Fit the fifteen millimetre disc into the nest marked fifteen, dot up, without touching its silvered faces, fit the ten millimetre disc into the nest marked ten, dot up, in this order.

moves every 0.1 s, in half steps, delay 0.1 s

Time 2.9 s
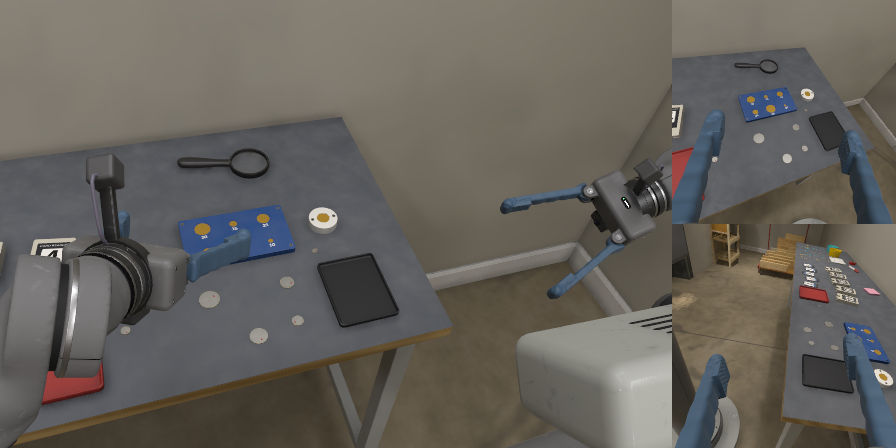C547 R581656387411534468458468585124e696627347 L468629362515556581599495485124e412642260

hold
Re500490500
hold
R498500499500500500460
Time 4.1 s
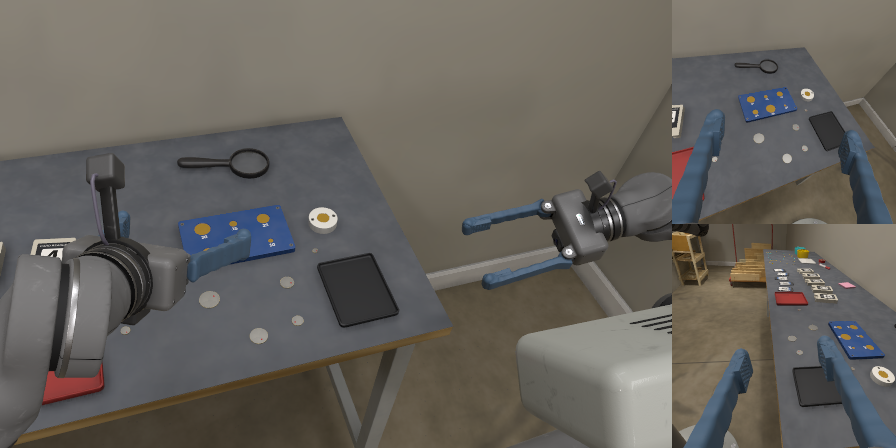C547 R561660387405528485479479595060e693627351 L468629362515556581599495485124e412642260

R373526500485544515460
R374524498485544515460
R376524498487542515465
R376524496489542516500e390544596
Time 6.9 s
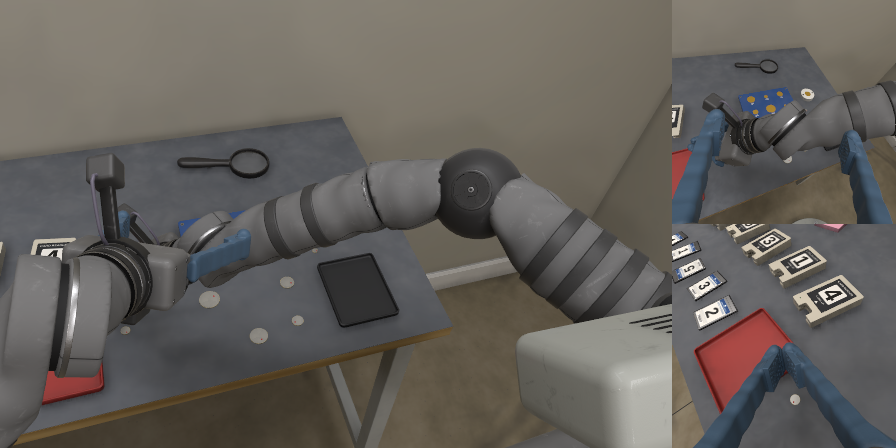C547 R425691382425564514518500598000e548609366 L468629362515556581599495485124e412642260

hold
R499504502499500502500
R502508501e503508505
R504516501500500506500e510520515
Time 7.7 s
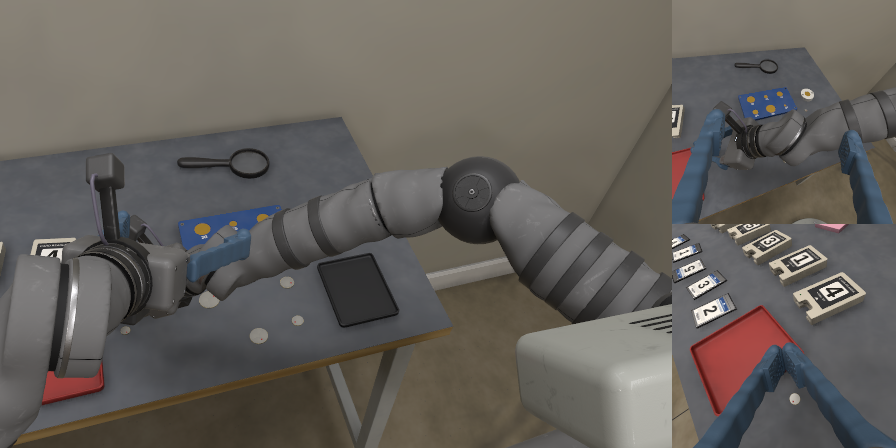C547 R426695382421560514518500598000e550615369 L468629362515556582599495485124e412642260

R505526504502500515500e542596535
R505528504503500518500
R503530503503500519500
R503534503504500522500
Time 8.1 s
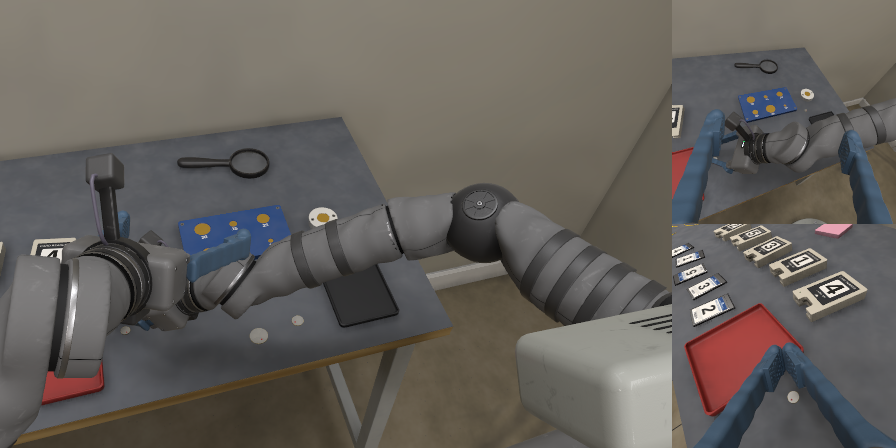C547 R427700382416552515518500598000e557630375 L468629362515556582599495485124e412642260

R501536502506500524500
R504530501504500522500
R504522501503500518500
R501512502
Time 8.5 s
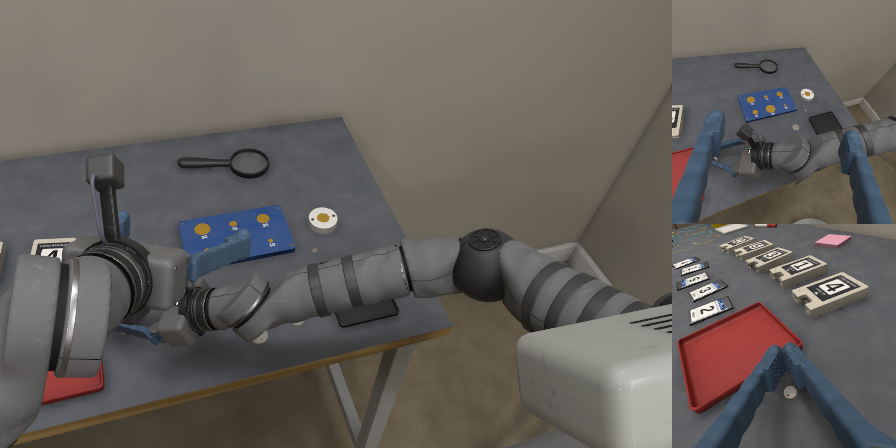C547 R427705382410541516517500598000e564651375 L468629362515556582599495485124e412642260

R500506500500500506500
hold
hold
hold
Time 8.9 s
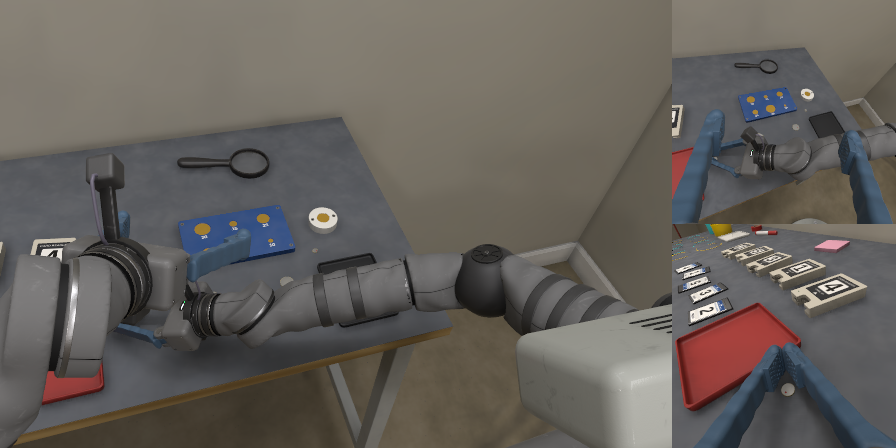C547 R427707382409538516518500598000e567657374 L468629362515556581599495485124e412642260

R500504500
R500510500
R500514500
R499516498
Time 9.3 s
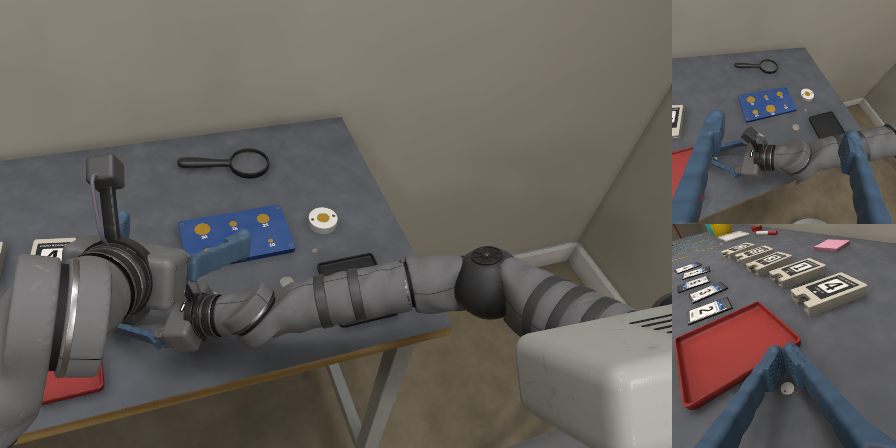C547 R427708382409537516518500598000e567658373 L468629362515556581599495485124e412642260

R501514498
R500512500
R500508500
hold
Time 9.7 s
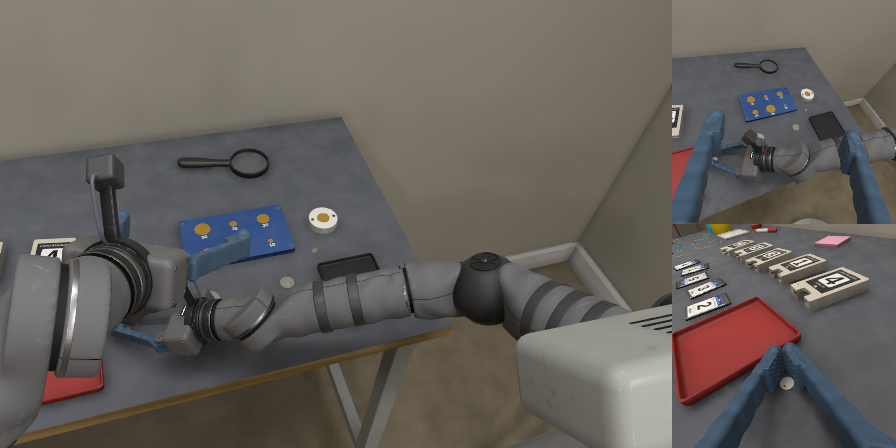C547 R427710382409537516518500598000e567660372 L468629362515556581599495485124e412642260

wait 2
R501504498
hold
R505504497
R509502496
R514502496
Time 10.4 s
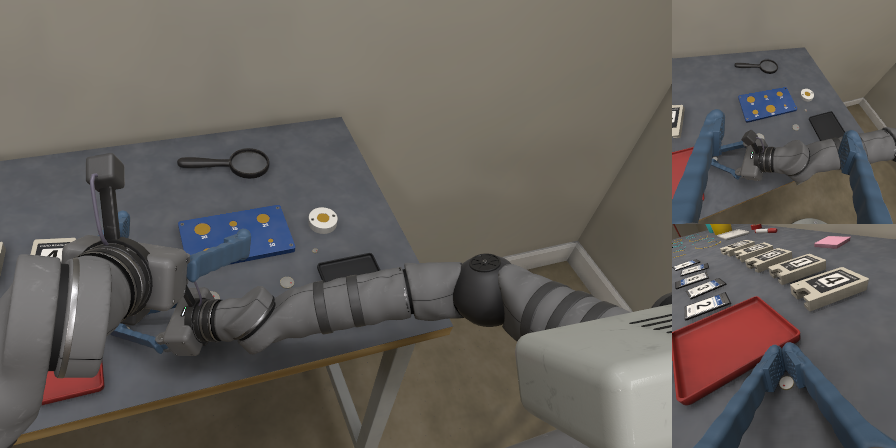C547 R427710382409537516518500598000e567661372 L468629362515556581599495485124e412642260

R518504497
R521502498
R521504498
R522502496
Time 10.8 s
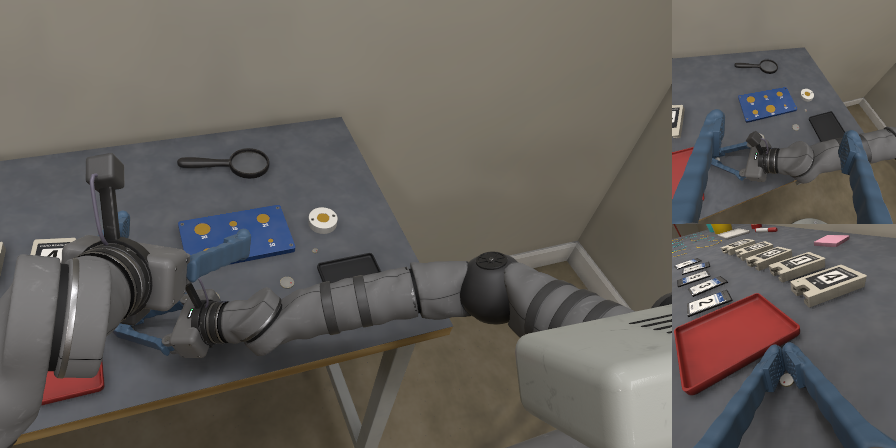C547 R430710381409537516518500598000e569661374 L468629362515556581599495485124e412642260

R524502496
R524504496
R523504498
R523502498
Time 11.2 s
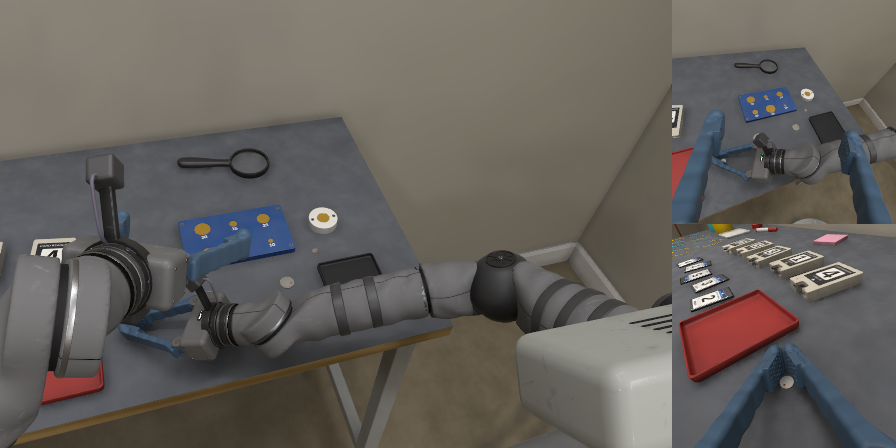C547 R434710381409537516517500598000e573662375 L468629362515556582599495485124e412642260

R526504497
R524502496
R524504496
R524502496
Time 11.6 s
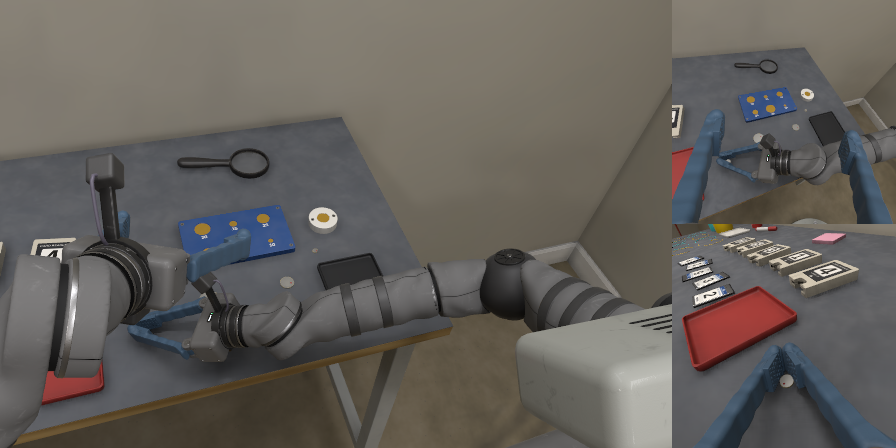C547 R438710380409537516517500598000e577663377 L468629362515556581599495485124e412642260

R524504496
R526504497
R524504494
R524504496
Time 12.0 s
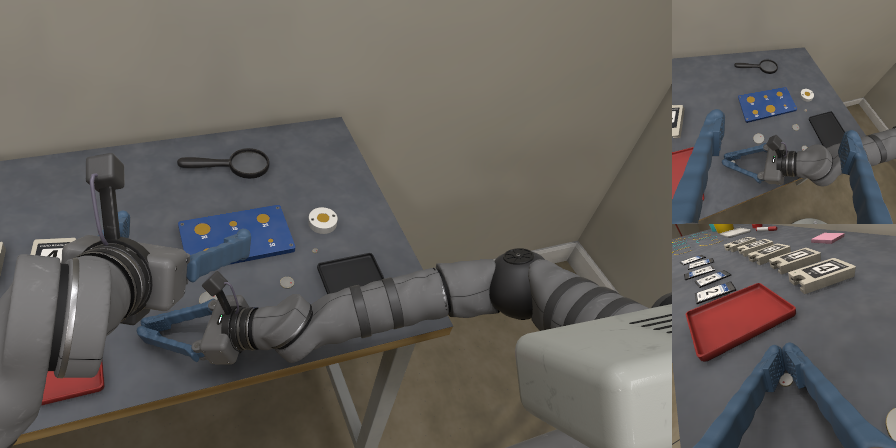C547 R442710379409537516518500598000e581664378 L468629362515556581599495485124e412642260

R524504496
R524504496
R526504497
R526504495
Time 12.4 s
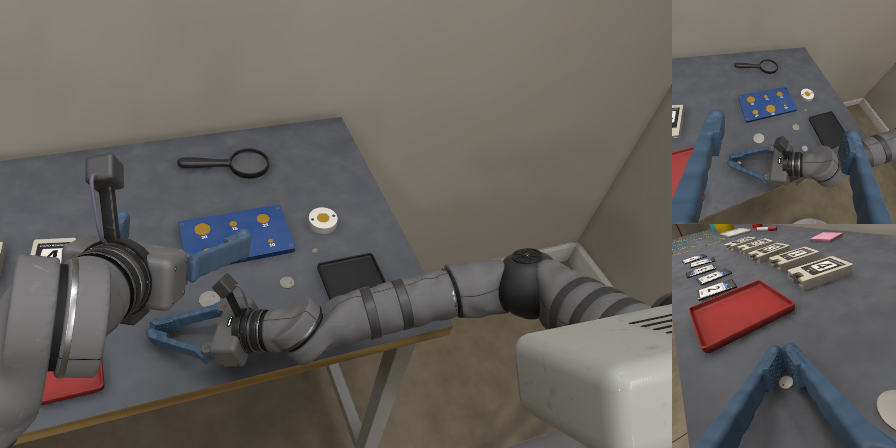C547 R445710379408537516518500598000e585665379 L468629362515556581599495485124e412642260

R524504496
R524504496
R524504496
R526504495
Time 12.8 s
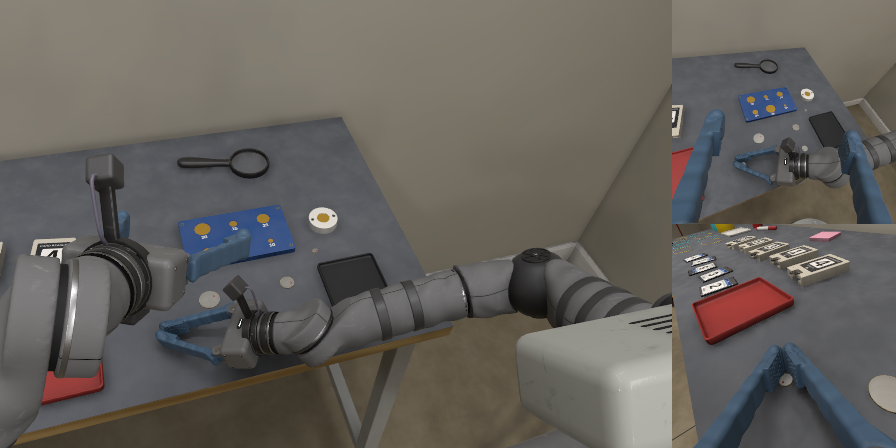C547 R449710378408537516517500598000e588666380 L468629362515556581599495485124e412642260

R526504497
R524504496
R526504497
R526504497
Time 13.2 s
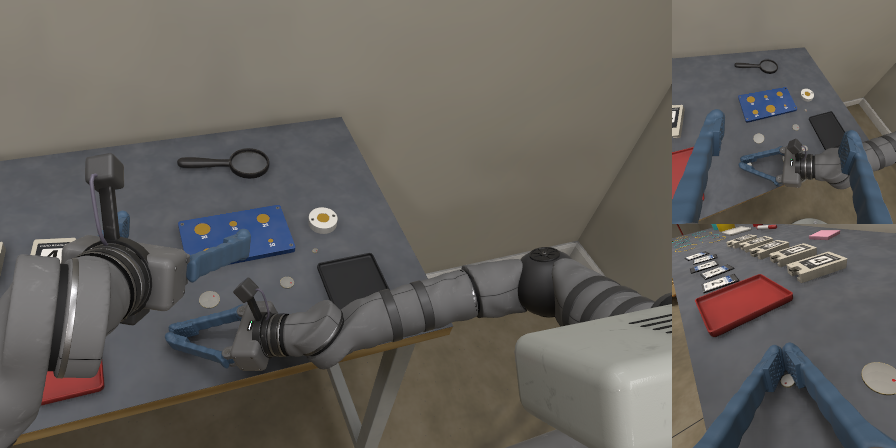C547 R453710377409537516517500598000e592666381 L468629362515556581599495485124e412642260

R524502496
R524504496
R520504495
R513504497
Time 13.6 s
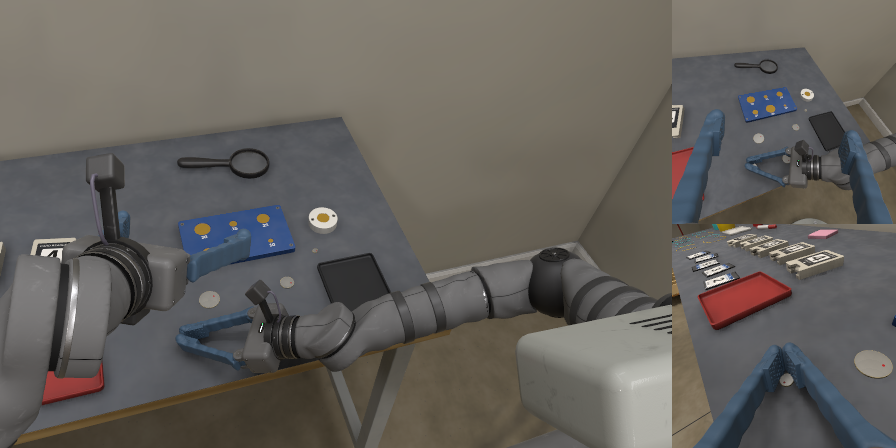C547 R457710377408537516518500598000e596667382 L468629362515556582599495485124e412642260

hold
hold
hold
R504504501
R508504500
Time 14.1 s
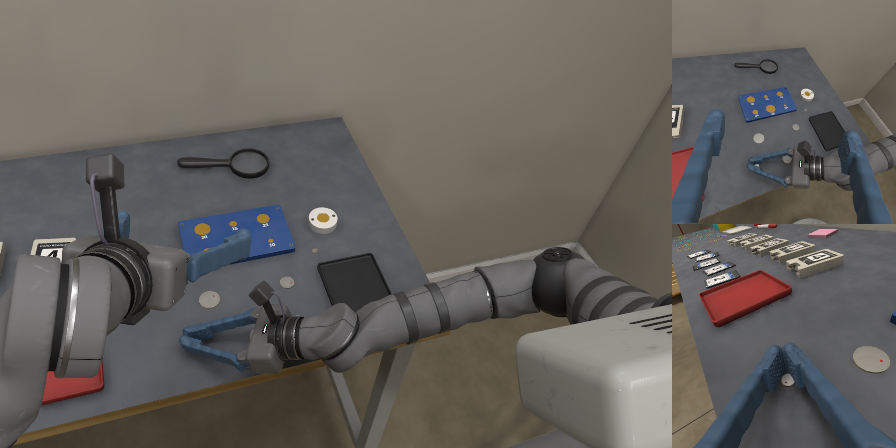C547 R458710376409537516517500598000e597667382 L468629362515556581599495485124e412642260

R513504499
R519504499
R521504498
R524504496
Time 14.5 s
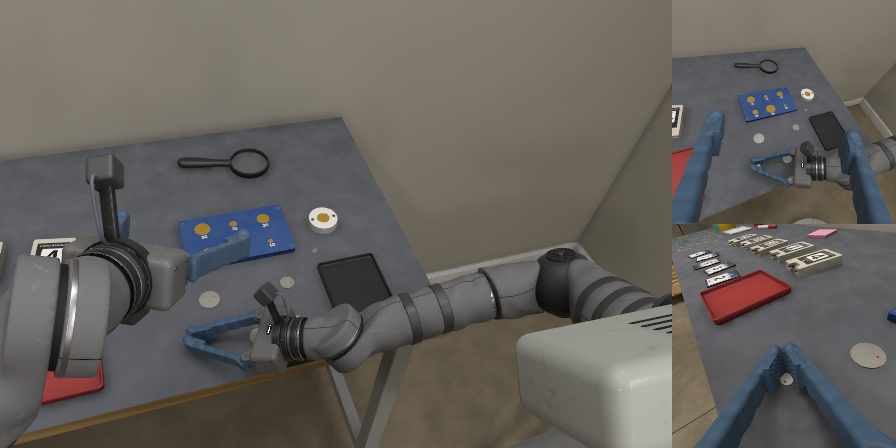C547 R460710376408537516518500598000e599667383 L468629362515556582599495485124e412642260

R524504496
R526504497
R526504497
R526504497e526510497
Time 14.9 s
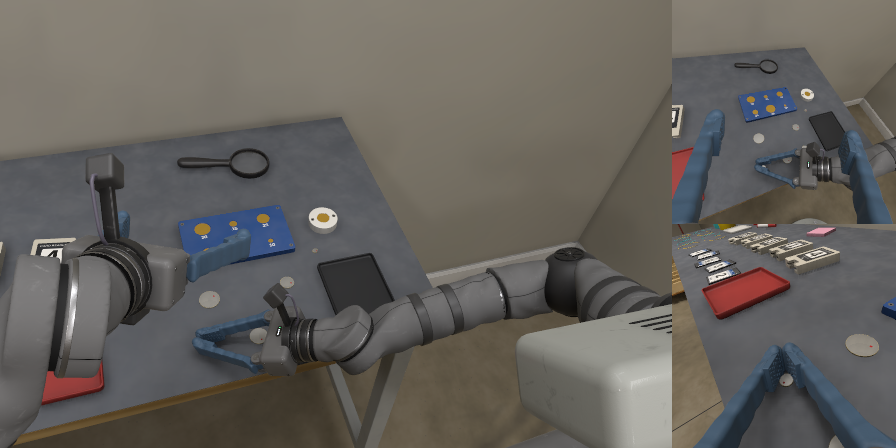C547 R464710376409537516517500598000e602667383 L468629362515556581599495485124e412642260

R526504497
R524504496
R524504496
R524504494
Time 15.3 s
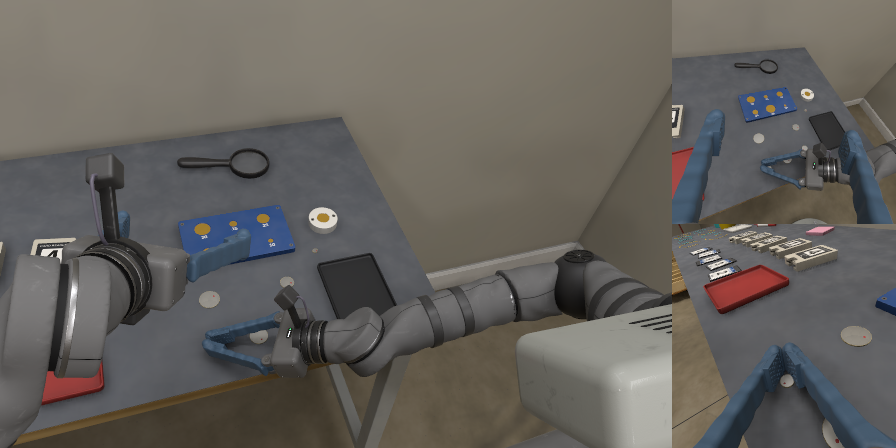C547 R467710375409537516517500598000e606668383 L468629362515556581599495485124e412642260

R526504495
R526504495
R526504495
R526504495
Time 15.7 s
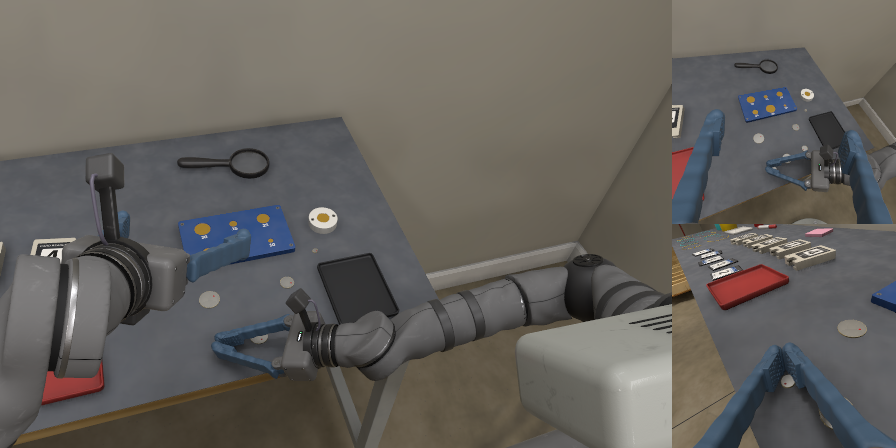C547 R471710374408536516518500598000e610669383 L468629362515556582599495485124e412642260

R526504495
R526504497
R526504497
R526504495
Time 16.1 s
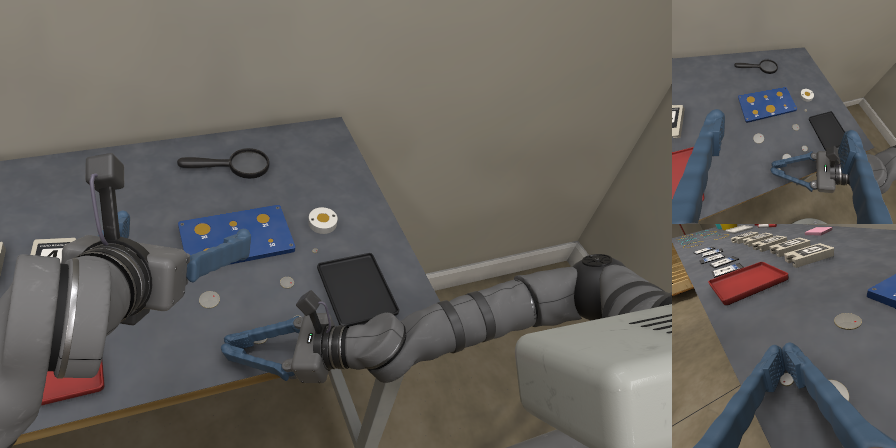C547 R475710374408536516517500598000e614669383 L468629362515556581599495485124e412642260

R526504495
R526504495
R526504495
R526504497
